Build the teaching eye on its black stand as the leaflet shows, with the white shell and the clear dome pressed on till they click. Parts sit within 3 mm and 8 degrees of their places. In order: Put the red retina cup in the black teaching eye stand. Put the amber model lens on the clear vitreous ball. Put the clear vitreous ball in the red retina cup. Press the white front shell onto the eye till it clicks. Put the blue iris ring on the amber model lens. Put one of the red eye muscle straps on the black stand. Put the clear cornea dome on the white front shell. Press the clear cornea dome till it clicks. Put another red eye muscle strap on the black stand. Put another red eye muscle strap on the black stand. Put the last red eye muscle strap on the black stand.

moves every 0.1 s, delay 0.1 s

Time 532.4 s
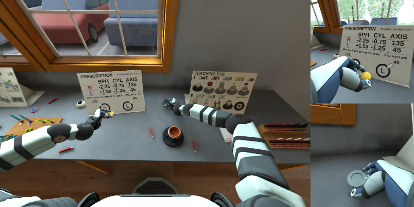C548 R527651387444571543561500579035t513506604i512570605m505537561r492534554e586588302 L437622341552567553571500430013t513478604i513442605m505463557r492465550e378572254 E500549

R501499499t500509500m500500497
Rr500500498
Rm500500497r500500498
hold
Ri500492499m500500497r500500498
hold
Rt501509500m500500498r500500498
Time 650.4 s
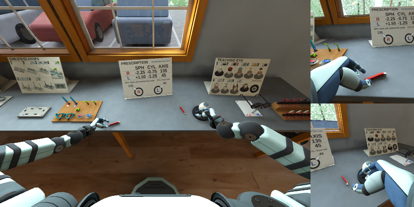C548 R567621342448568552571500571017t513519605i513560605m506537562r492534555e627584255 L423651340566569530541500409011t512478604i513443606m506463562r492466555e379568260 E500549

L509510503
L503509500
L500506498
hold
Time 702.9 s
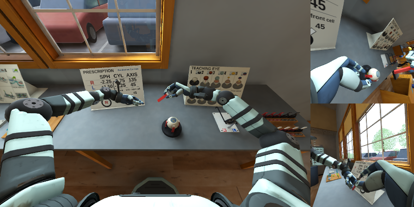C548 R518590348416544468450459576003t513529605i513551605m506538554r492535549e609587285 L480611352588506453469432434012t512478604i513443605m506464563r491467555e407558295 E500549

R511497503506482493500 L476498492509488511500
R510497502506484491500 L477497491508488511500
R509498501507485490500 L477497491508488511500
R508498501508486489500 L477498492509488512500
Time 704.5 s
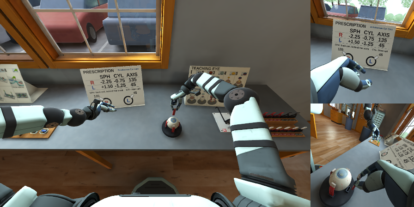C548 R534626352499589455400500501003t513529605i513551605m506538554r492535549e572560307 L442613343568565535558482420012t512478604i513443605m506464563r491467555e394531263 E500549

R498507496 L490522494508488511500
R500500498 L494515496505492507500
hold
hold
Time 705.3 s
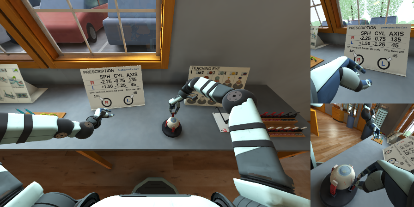C548 R533632350501590456400501500003t513529605i513551605m506538554r492535549e572561308 L437622341551569551571500430012t512478604i513443605m506464563r491467555e394536270 E500549

hold
L501499499
R501499498
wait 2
R500505496501501500500
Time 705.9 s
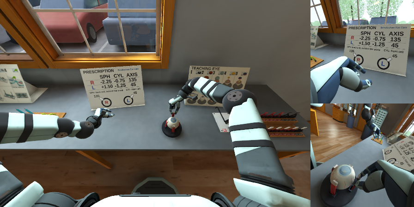C548 R533632350501590456400501500003t513529605i513551605m506538554r492535549e572561308 L437622341551569551571499430012t512478604i513443605m506464563r491467555e395535270 E500549

R499510493502501500500
R498510494
R498506497
R498505499
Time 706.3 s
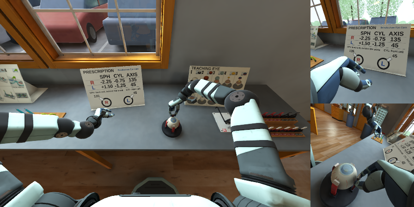C548 R532635348501591457400502501003t513529605i513551605m506538554r492535549e574561307 L437622341551569551571500430012t512478604i513443605m506464563r491467555e394535270 E500549

R498505499
R500507498
R502509498
R503506498
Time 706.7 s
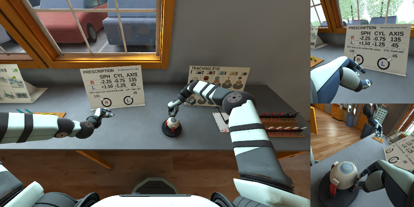C548 R532638348501590457400502501003t513529605i513551605m506538554r492535549e573563308 L437622341551569551571499430012t512478604i513443605m506464563r491467555e395535270 E500549

hold
hold
hold
Rt500504499i501496499
Rt499500500i500499500
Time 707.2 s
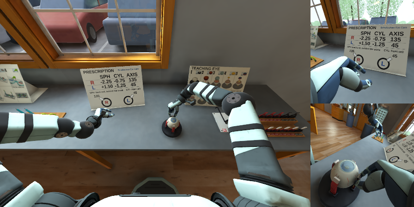C548 R532639348501591458400501501003t513529605i513551605m506538554r492535549e573564308 L437622341551569551571499430012t512478604i513443605m506464563r491467555e395536270 E500549

Rt500499500i500501500
Rt500499500
Rt500499500i500501500
Rt500499500i499501500
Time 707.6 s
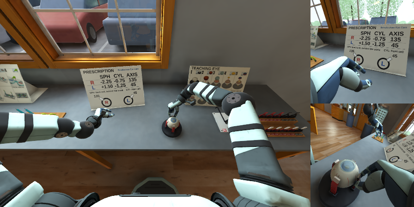C548 R532639348501591458400502501005t513527605i513552606m506538554r492535549e573564308 L437622341551569551571499430012t512478604i513443605m506464563r491467555e395535270 E500549

Rt500495500i499505500
Rt500492500i500507500m500499504r500499503
Rt500494500m500500504r500499505
Ri500503500m500499506
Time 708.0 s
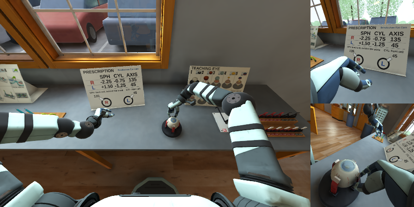C548 R532639348501591457400502501013t513522605i513558606m506537556r492534550e573564308 L437622341551569551571499430012t512478604i513443605m506464563r491467555e395535270 E500549

Rm499500505r500500504
hold
hold
Rm500500501
hold
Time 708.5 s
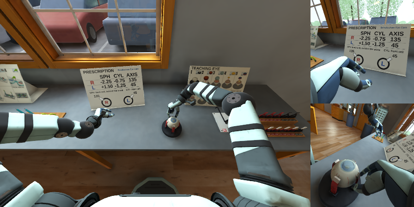C548 R532639348501591458400502501016t512520605i513560606m505537562r492534555e573564308 L437622341551569551571499430012t512478604i513443605m506464563r491467555e395535270 E500549

hold
R500488504e491501502
R500475509
R499465510
R501463506500501500500t500499500
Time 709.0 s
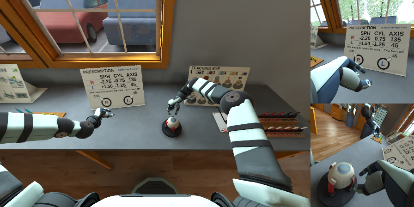C548 R532632351501591458400501501016t512520605i513560606m505537562r492534555e571563308 L437621341551569551571499430012t512478604i513443605m506464563r491467555e395535270 E500549

R505464502500507501500t500496500i500504500
R509467498499513502500t500492500i500507500
R512470496498516503500t500490500i500510500
R513472496498518504500t500488500i500511500
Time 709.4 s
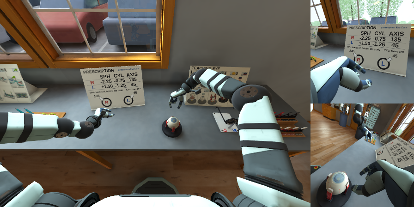C548 R534618352494590457401500514023t512515605i513564606m505537562r492534555e576555305 L437621341551569551571499430012t512478604i513443605m506464563r491467555e395535270 E500549

R514475496499519504500t500490500i500510500
R515477495499518503500
R515483495499518503500
R514487495499518504500
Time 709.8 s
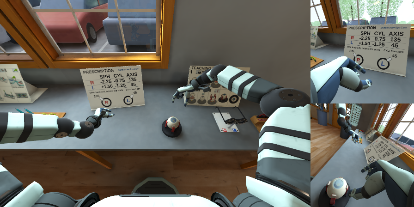C548 R539608351478589459408495540040t512504605i513575606m505537562r492534555e592551298 L437621341551569551571499430012t512478604i513443605m506464563r491467555e394535270 E500549

R512492495498519504500e530514481
R511495496498519504500
R510496497499518504500
R509496496499518503500
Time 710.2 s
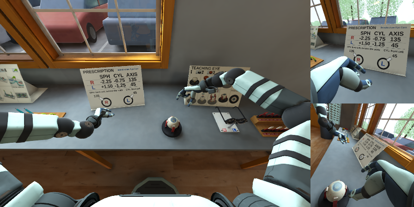C548 R543605350462586466423492564041t512503605i513576606m505537562r492534555e606556289 L437621341551569551571499430012t512478604i513443605m506464563r491467555e394535270 E500549

R509497496499519503500
R510497496499519504500
R510498495499518504500
R510499495499518504500
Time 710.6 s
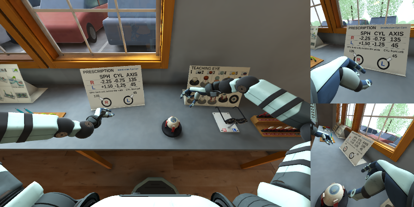C548 R547604349450583477444489582041t512503605i513576606m505537562r492534555e615560279 L437621341551569551571500430012t512478604i513443605m506464563r491467555e395535270 E500549

R510500495499518504500
R510500495498519504500
R510500495498518504500
R510499495499518503500
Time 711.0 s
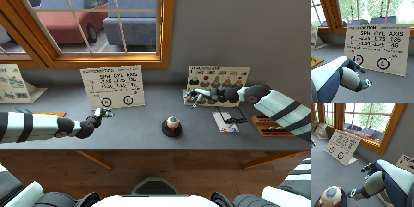C548 R551604348441580490469489594041t512503605i513576606m505537562r492534555e621563270 L437621341551569551571500430012t512478604i513443605m506464563r491467555e394535270 E500549

R510500496499518503500
R510500495499519503500
R510500495499518504500
R510500495499518504500
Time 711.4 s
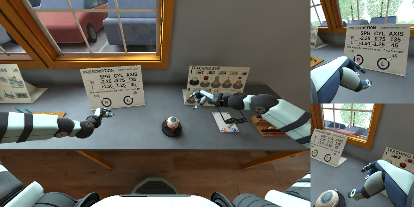C548 R555604347436577505496490599041t512503605i513576606m505537562r492534555e625565262 L437621341551569551571500430012t512478604i513443605m506464563r491467555e394535270 E500549

R510500495498519503500
R510500495498519503500
R509499495499518504500
R509500495499518504500
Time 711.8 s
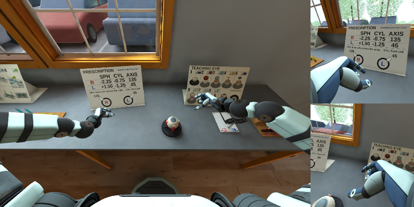C548 R559604346436573521524493597041t512503605i513576606m505537562r492534555e627567256 L437621342551569551571500430012t512478604i513443605m506464563r491467555e395535271 E500549

R509500495499518503500
R509500495498518503500
R508500495498519503500
R508500496499519503500
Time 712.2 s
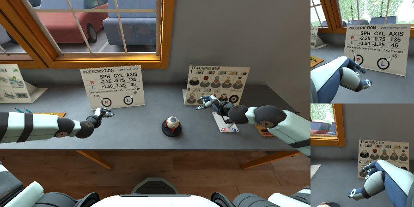C548 R564604344440571537549497587041t512503605i513576606m505537562r492534555e627567255 L437621342551569551571500430012t512478604i513443605m506464563r491467555e394535271 E500549

R508500495499519504500
R508500495498517504500e495495516
R505499497499511502500
hold
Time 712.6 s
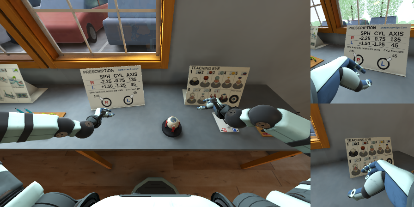C548 R567604343447569550570501572041t512503605i513576606m505537562r492534555e626565259 L437621342551569551571500430012t512478604i513443605m506464563r491467555e395535271 E500549

hold
hold
hold
hold
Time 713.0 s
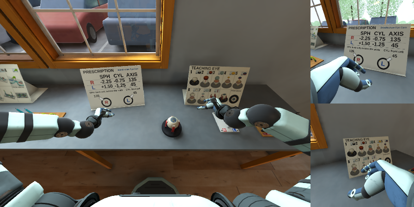C548 R567604343448569551571501571041t512503605i513576606m505537562r492534555e625564260 L437621342551569551571500430012t512478604i513443605m506464563r491467555e395535271 E500549

R499499499
hold
R499499499
hold
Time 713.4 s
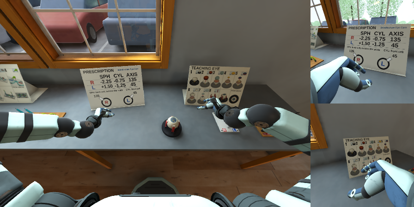C548 R567604343448569551571501571041t512503605i513576606m505537562r492534555e625564261 L437621342551569551571500430012t512478604i513443605m506464563r491467555e395535271 E500549

hold
hold
hold
hold
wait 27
done
